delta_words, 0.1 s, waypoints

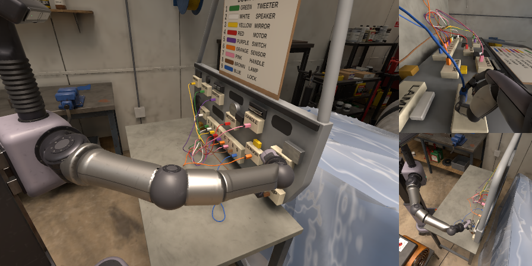R 276 442 588, 56 67 49, -35 -34 87, 4, tips 14 27 91, 16 49 92, 6 38 53, -9 37 47. Base. Camera 673, 1 48 88, 100 -3 0

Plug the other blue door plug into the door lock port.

R right 9 away 3 tipaway 0 close 4t503521486i505478482m500500500r500499500 B500500500
